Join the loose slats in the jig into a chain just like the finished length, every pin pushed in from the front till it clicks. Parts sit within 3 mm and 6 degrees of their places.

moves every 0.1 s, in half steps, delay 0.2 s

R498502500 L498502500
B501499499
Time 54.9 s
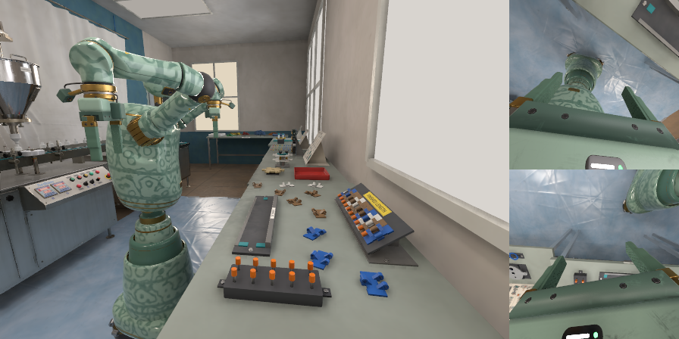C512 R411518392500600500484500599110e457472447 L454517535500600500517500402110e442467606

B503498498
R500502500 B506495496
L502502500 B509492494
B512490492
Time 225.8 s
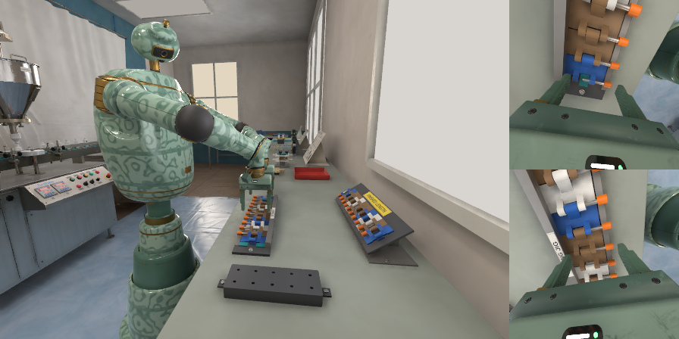C512 R499580454499600499401499514083e463500398 L507580502500600500401500513083e482513569

R498516498 L504514501
R500520498 L502518500
R500518500500500498493 L500518500500500498493
R500516500 L500516500
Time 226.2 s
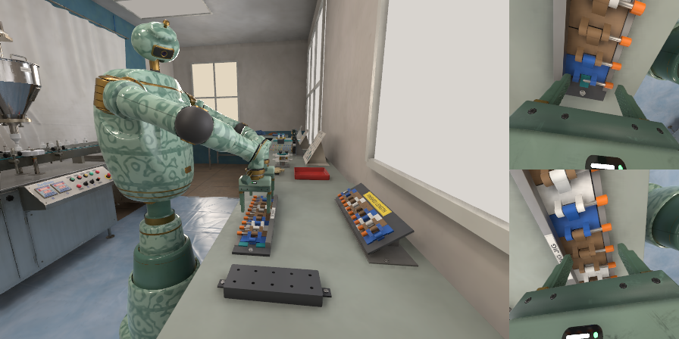C512 R499582454499600499401499514083e463501398 L507581502500600500401500513083e482514569

R498512500500502500489 L500512500500500500487
R502508500 L502508500
R500506500500500502491 L500506500500500502491
R502506500 L504506499
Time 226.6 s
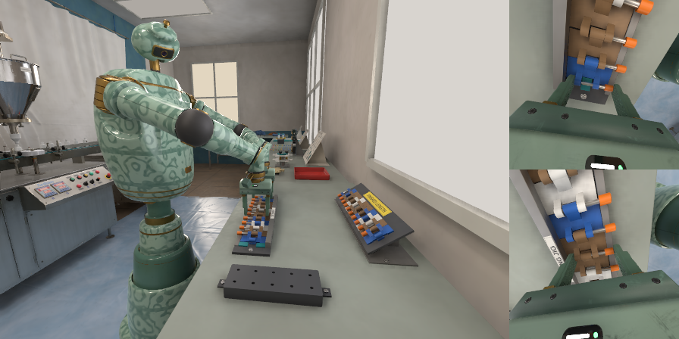C512 R500584454500600499401500514068e463502399 L508583502501600500401501513068e481515568

R500506500500500500491 L500506500500500502491
R504506499 L504506499
R502504498500500502488 L502506500500500500488
hold
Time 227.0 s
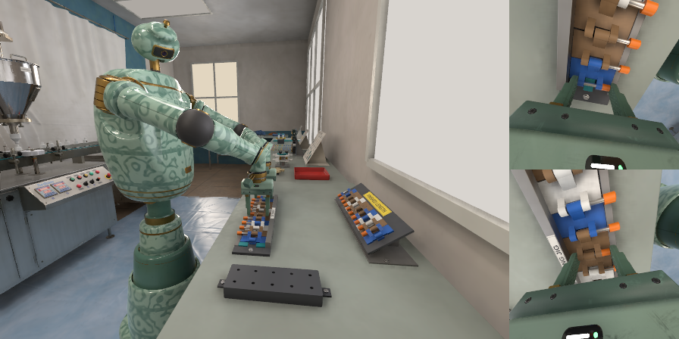C512 R501584453501600499401501514057e463503399 L509584502501600500401501513057e481515567

L502506500
hold
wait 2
R502506500500500500510 L502506500500500500510
R502506500500500500507 L502506500500500500507
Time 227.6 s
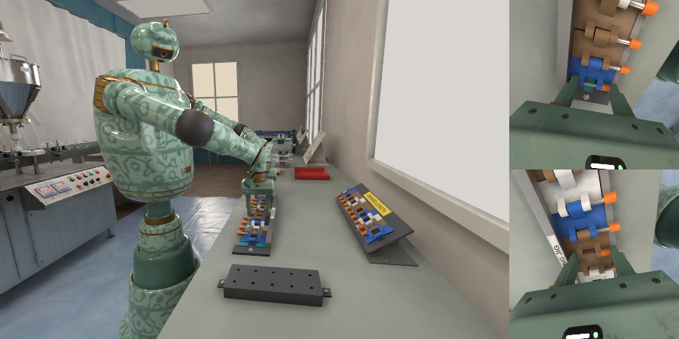C512 R502584453500600499401500514056e463503399 L509584502501600500401501513056e481515567

hold
hold
R498492498 L498492498
R497476496 L497476496
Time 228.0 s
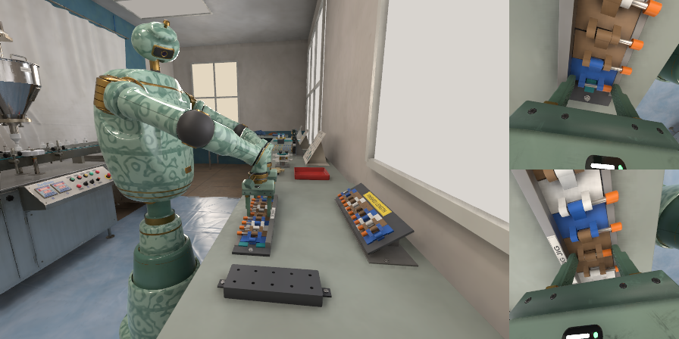C512 R502585453500600499401500514063e463503400 L510584502500600500401500513066e481516567

R494470487500500500521 L494470489500500500520
R488476474 L490476475
R484492464 L484492464
R484508460 L484508460
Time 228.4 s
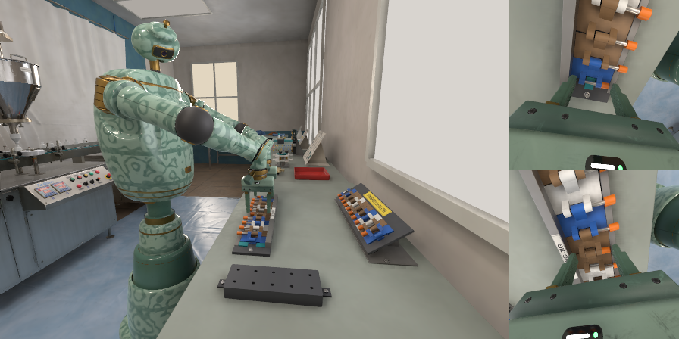C512 R501581452500600499401500514071e463500397 L509580501500600500401501513075e482514567

R485520468 L487520468
R491526483 L491526483
R497524494500500500493 L495524497500500500493
R498518500 L498518500
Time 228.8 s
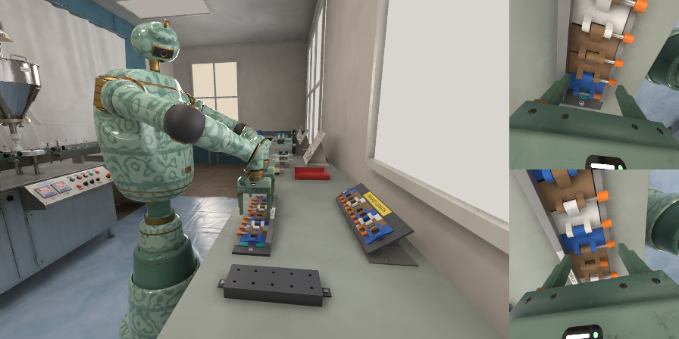C512 R498581445500600499401500514084e459500391 L506580493500600500401500513083e483514561

R500510500500500498489 L502510500500500500489
R504506499 L504506499
R504506499500500500489 L502504500500500500491
R508506499 L506504499
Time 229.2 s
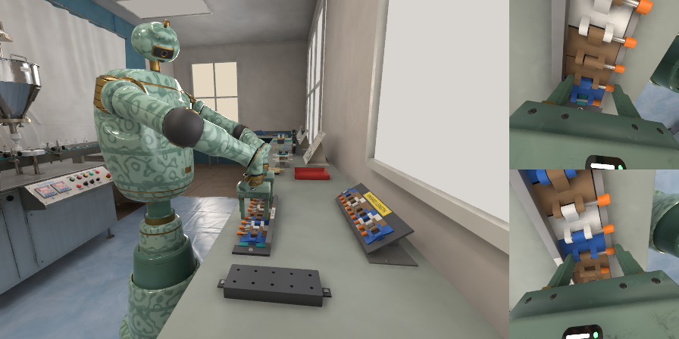C512 R498584444500600499401500514070e459502391 L507584493500600500401500513068e482516559

R504504499500500500489 L504504499500502500491
R508504499 L506504499
R504504499 L504504499
hold
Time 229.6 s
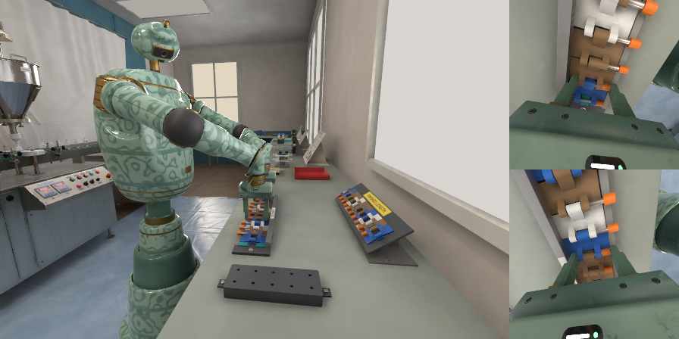C512 R500584444500600500401500514058e459502392 L508584493501600500401501513057e482516559

hold
R502504500498500500507 L500504500500500500507
R502504500498500500490 L500504500500500500490
R502504500500500500500
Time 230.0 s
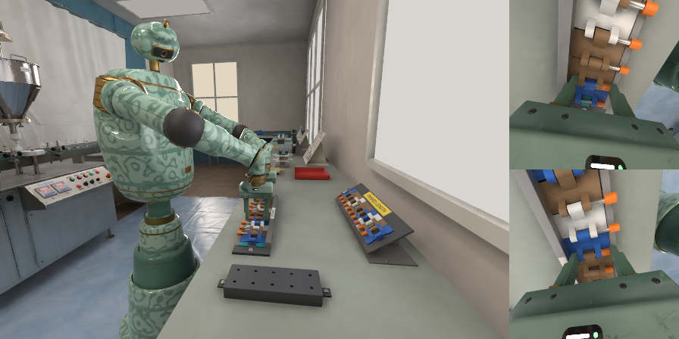C512 R500584444500600500401500514057e459502392 L508584492501600500401501514057e482516558

hold
hold
hold
hold
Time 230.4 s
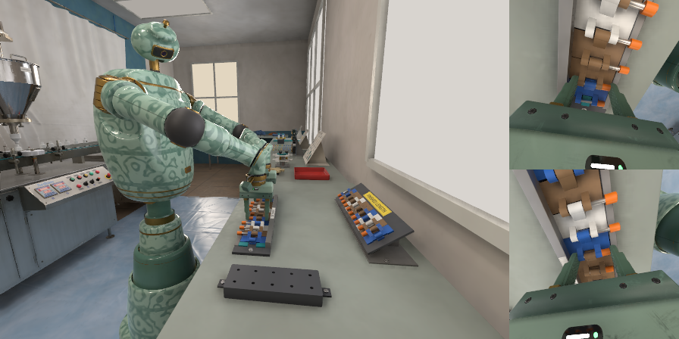C512 R500584444500600499401500514056e459502392 L508584492500600500401500514056e482516558

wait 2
R500504500500500500510 L500504502500500500510
R500506500500500500507 L500504502500500500507
R500504500
L500502500
R500492498 L500492498
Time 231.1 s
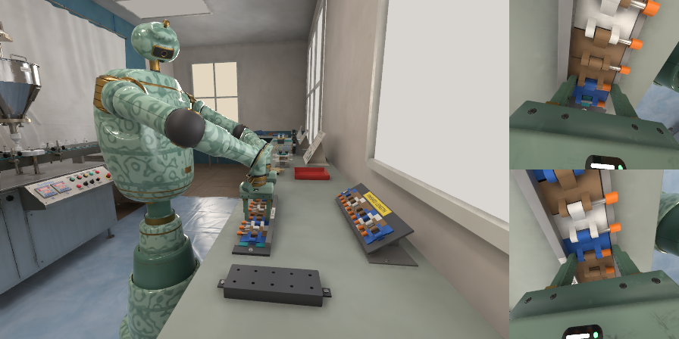C512 R500585444499600499401500514063e459502392 L508584492500600500401500514063e482516558

R497478496 L497476496
R494470487500500500520 L494470489500500500520
R488476476 L490478473
R484492466 L486494464
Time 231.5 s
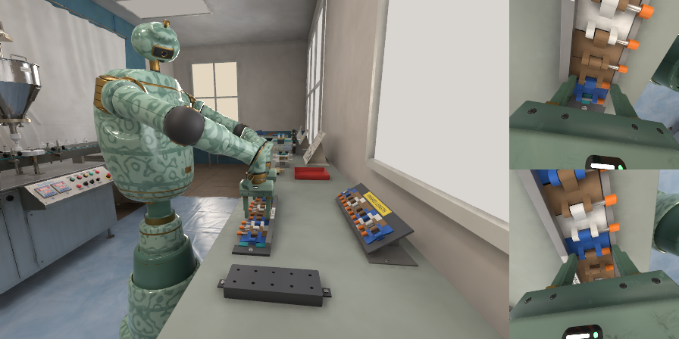C512 R500582443500600499401500514063e459501391 L508581492500600500401500514063e483515558

R482508462 L483508458
R485520468 L487520468
R493526483 L491526481
R497524494500500500494 L495524495498498500493
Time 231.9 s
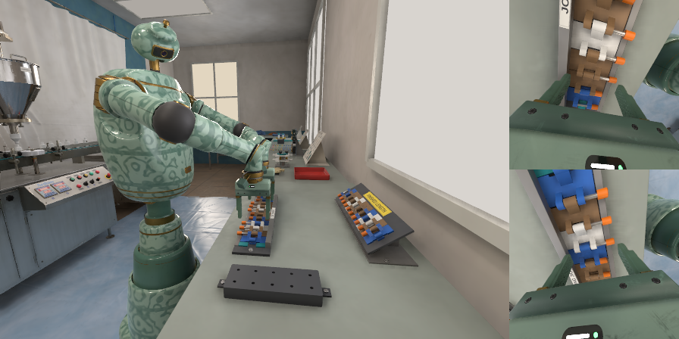C512 R497580436500600499401500514083e455499386 L505580484500600500401500514083e483514553

R498518500 L500518500
R500510500500500498487 L502510500500500498482
R504506499 L504504499
R504506499500500500490 L506504499500500500486
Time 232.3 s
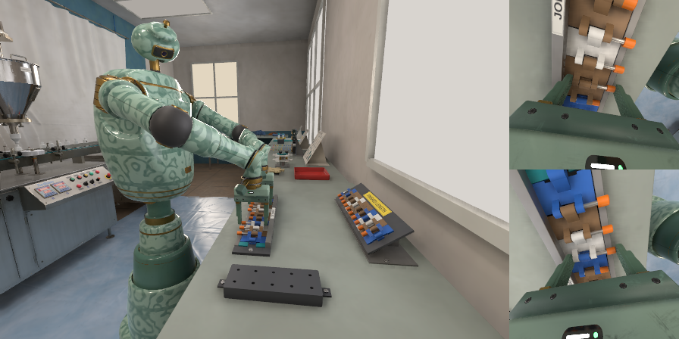C512 R497584435500600499401500514071e454501385 L505584483500600500401500513074e482516551

R506504499 L510504498
R504506499500500502489 L512504500500500498480
R508506499 L516504499
R504506499498500502488 L518504501500500498472
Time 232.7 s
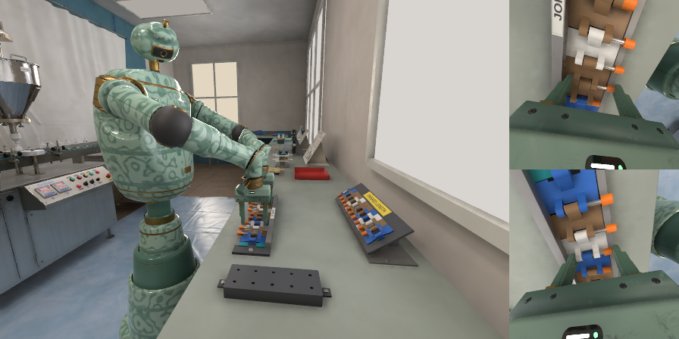C512 R498584435501600499401501514058e454501385 L505584483499600500401499513073e482516550

hold
hold
hold
hold
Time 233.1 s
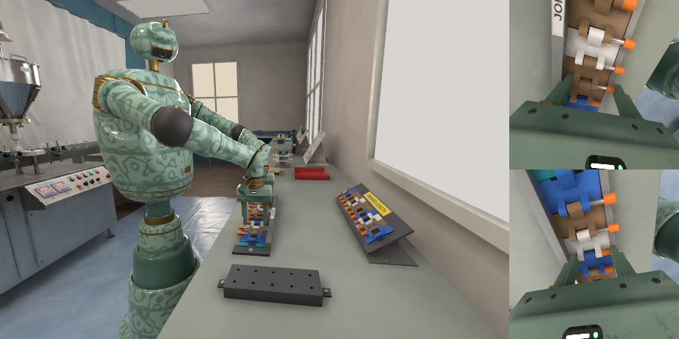C512 R499584435500600499401500514056e455501386 L505584483499600500401499513073e482516550

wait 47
L514506502
L512506502
L516504501
L520504499
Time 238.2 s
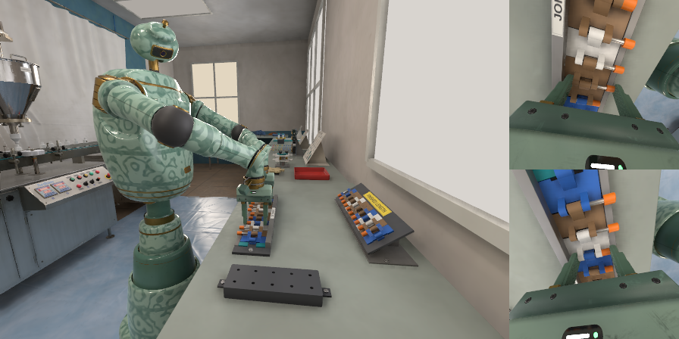C512 R499584435500600499401500514056e455501386 L505584483499600500401499513073e482516550

L524504500
L528506500
L534506499
L536506498
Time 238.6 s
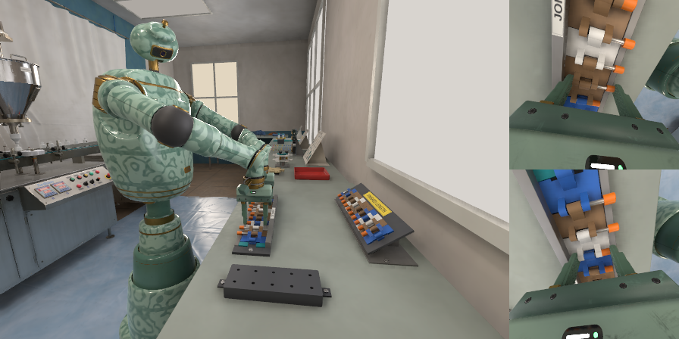C512 R499584435500600499401501514056e455501386 L505584483498600500401498513073e482516549

L538506498
R506506499500500502500 L506506499500500500510
L506506499500500500500
L501508496500500500491
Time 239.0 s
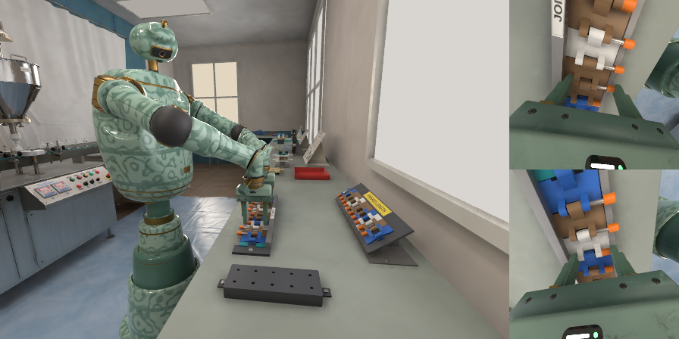C512 R499584435501600498401501514056e455501386 L505584483496600500401496513073e482516548

hold
hold
hold
L505506503499502494471
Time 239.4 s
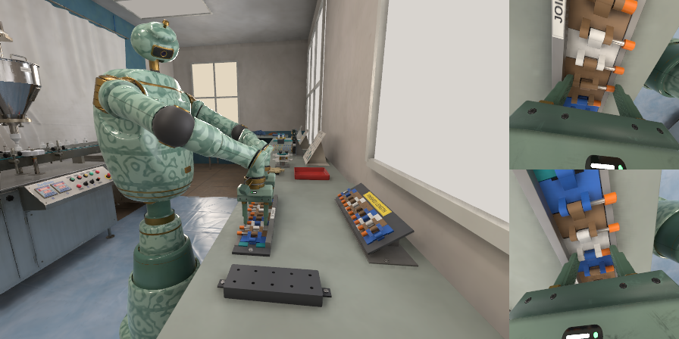C512 R499584435500600499401500515056e455501386 L505584482495600501401495513074e482516548

L503508508498502490500
L489508506499502492500
hold
hold
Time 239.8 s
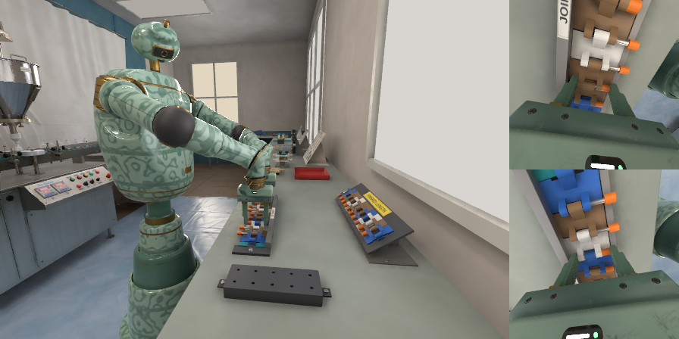C512 R499584435499600499401499515056e455501386 L507584482500600500401500513056e482516549

hold
L489510508
L489510510
hold
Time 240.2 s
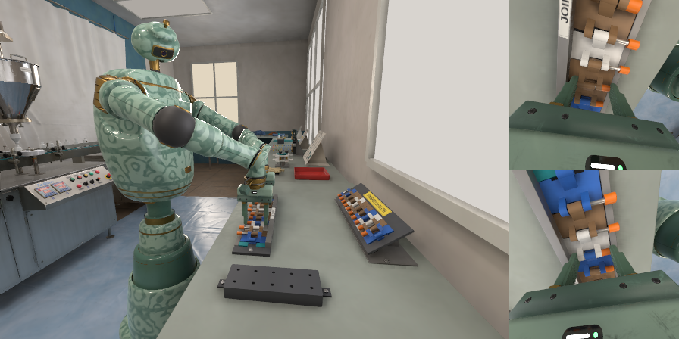C512 R499584435499600499401499515056e455501386 L507583483502600499401503513056e482516551

hold
L489510508
hold
R504504497499498496510 L489510508503502504510
R504504497499498496507 L489510508503502504507
hold
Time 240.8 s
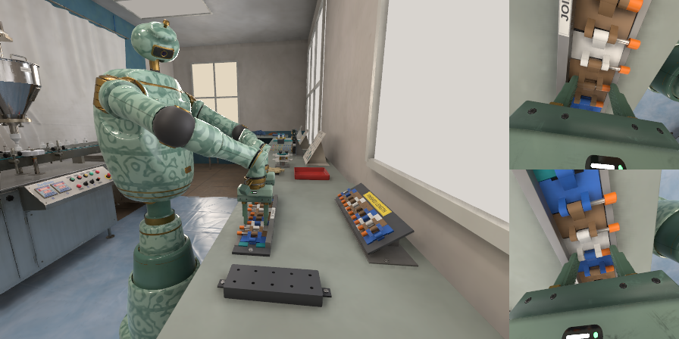C512 R499584435499600499401499515056e455501386 L507583483503600499401503513056e482516551

hold
R498498500500500500500 L494500499
R498486498 L493486497
R495472495500500500520 L494472491500502502520
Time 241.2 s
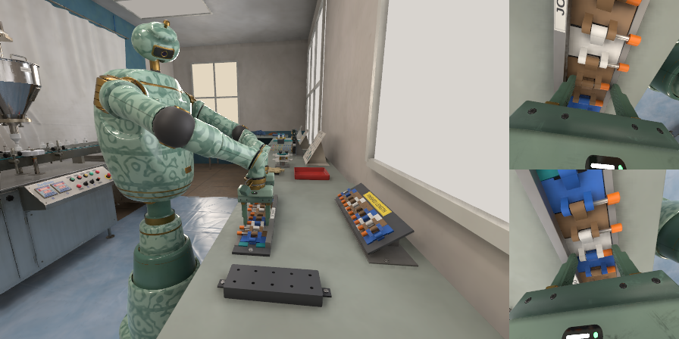C512 R500585434501600499401501514063e455501386 L506584484502600500401502513064e482517552

R491472483 L492472477
R491480467 L492482463
R487498459 L497500456500498500500
R486516462 L497514456
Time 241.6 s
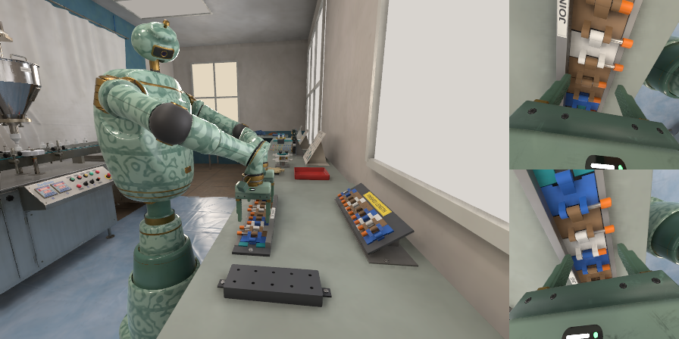C512 R498580433500600499401500514083e454499384 L505580482501600500401501514084e483515550

R488524476 L496522472
R492526489500500500494 L496526488500500500493
R498522498 L497526496
R502516500500500500488 L500524498500500502489
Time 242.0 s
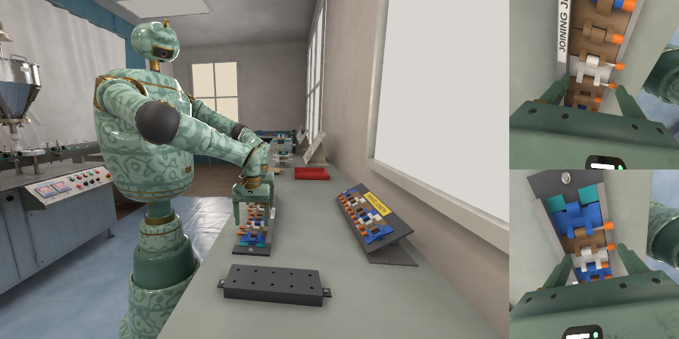C512 R496582426500600499401501514083e449499379 L504581474501600500401501513083e482515542

R504508499 L502522502
R504508499498500500490 L509522503500500498491
R508508499 L512522502
R504506497500500502490 L511522502499500494491
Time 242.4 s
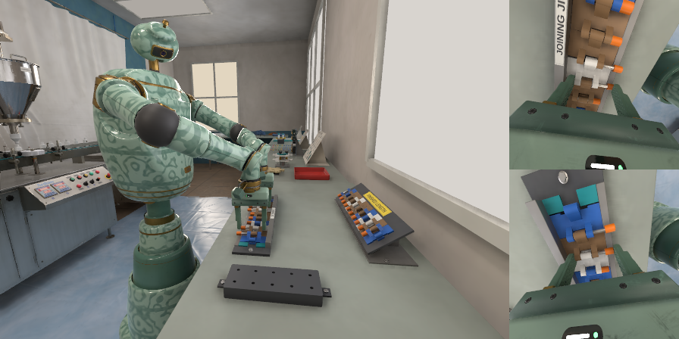C512 R496584425501600499401501514069e449500379 L504582473499600500401499513068e481515540

R508508497 L515522504
R506508497 L509524505
L511522504
hold
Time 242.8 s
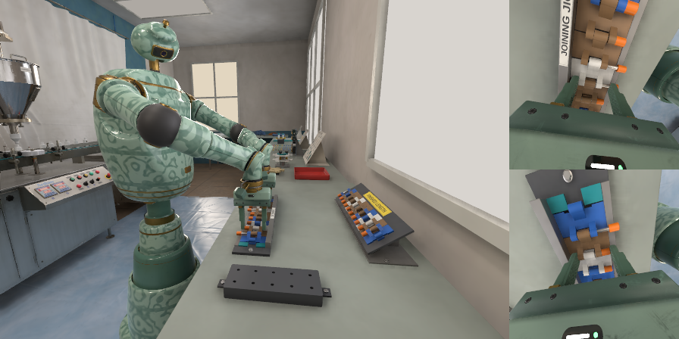C512 R497584425501600499401501514057e450500380 L505582473498600499401498514055e481515540

R504508499500502500507
R504508499500502500490 L509522505501498494490
hold
hold
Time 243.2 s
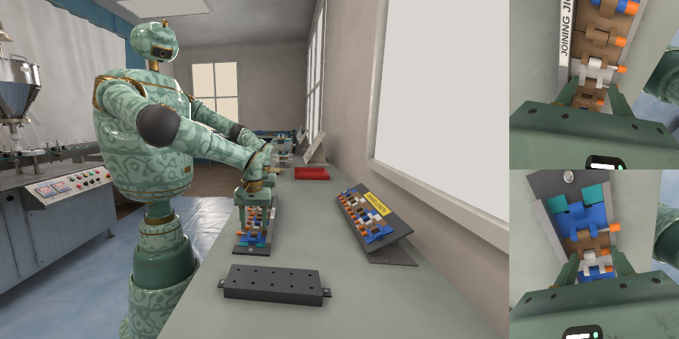C512 R497584425501600499401501514057e450500380 L506582473498600499401498514055e481515540

L500518500
hold
hold
R502508500500498500510 L500518500500500498503
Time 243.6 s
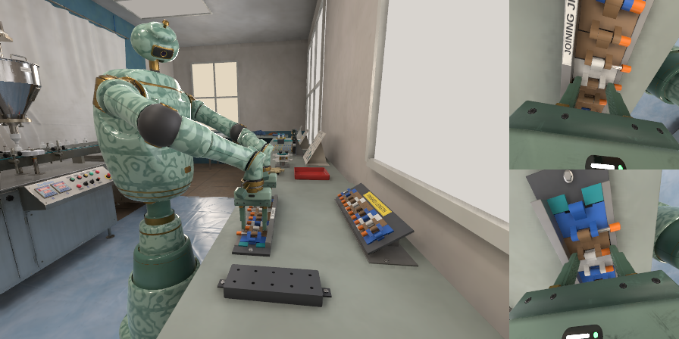C512 R498584425501600499401501515056e450500380 L507582474499600500401499513046e481515540

R502508500500498500507
hold
hold
R500498500 L498514502
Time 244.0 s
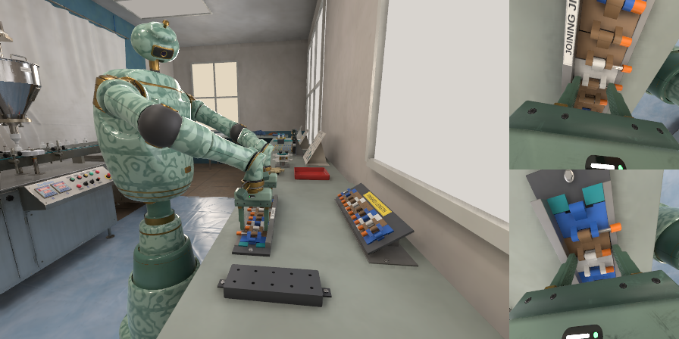C512 R498585425500600499401500514063e450501380 L507582473499600500401499513048e481515540

R502484500 L498496502
R499472496500500500521 L496480503
R491472481 L492478501499500496500
R482484466 L486490502499500496535
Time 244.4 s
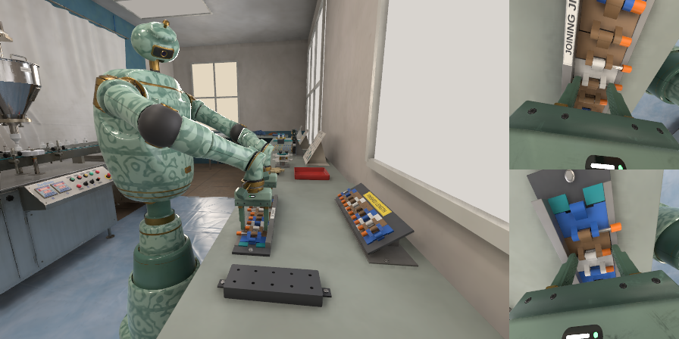C512 R498583425500600499401501514063e450500380 L507582473499600500401499513049e482515540

R479498457 L484502501
R482506460 L486506500
R490506475 L490506502
hold
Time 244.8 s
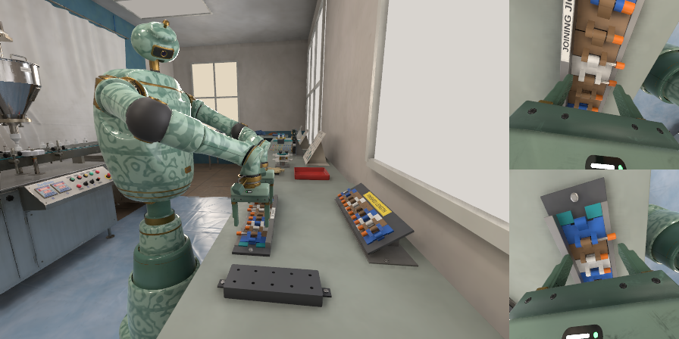C512 R495579419501600499401501514084e446497375 L505579474501600499401501513084e482514542

hold
R498502502
L500502500
hold
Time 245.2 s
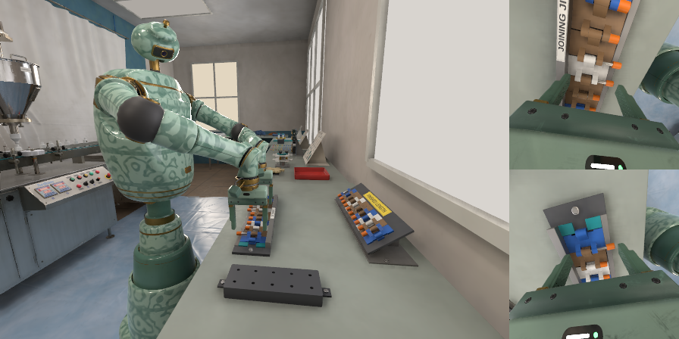C512 R494579416500600499401501514084e443497373 L503579474501600499401501513084e482514543

hold
R498512500 L500508500
R498522502500500502500 L498516498502500502500
R498526502 L498522498
R500522500500500500492 L498520500500500500492
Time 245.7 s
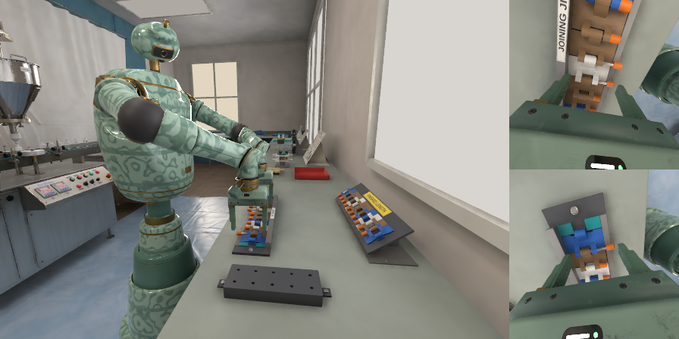C512 R494581416500600499401500514084e443497373 L504580474501600500401501513084e482515543

R498516500 L500516502
R500510500500500500490 L500510502500500500483
R502506500 L502506500
R502506500500500500488 L502506500500500500490
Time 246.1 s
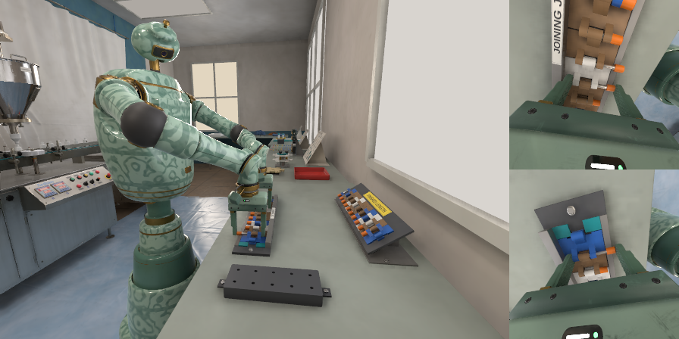C512 R494584416500600499401500514073e444500375 L504583474501600500401501513070e481516541

R504506499 L504506499
R502506500500500500489 L502506500500500500491
R506506499 L504506499
R504506499 L502506500
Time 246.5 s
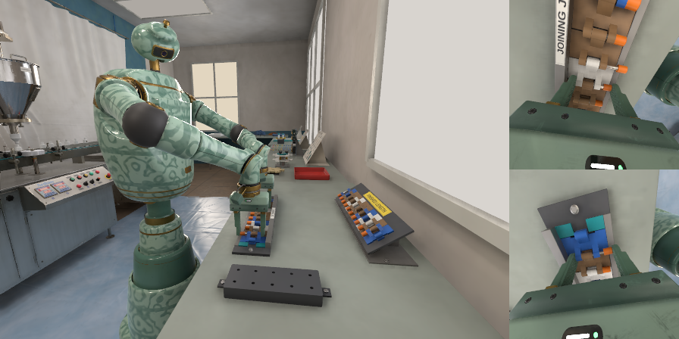C512 R496584416501600499401501514059e444500375 L505583474501600500401501513058e481516541

L504506499
hold
R502506500500500502506 L502506500500500500507
R502506500500500502490 L500506500500500500490
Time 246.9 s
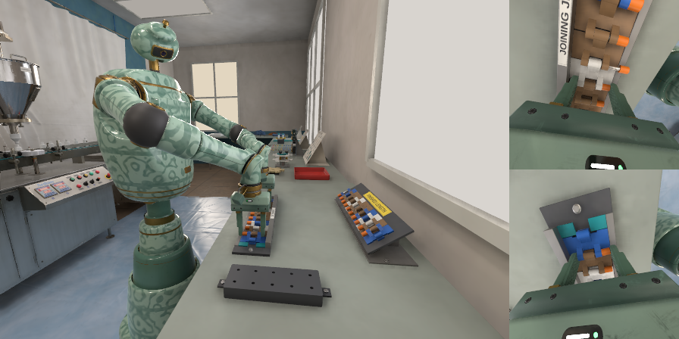C512 R496584416500600499401500514057e445500376 L506583473501600500401501513057e481516540

hold
hold
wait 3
L500506502500500500510
L500506502500500500507
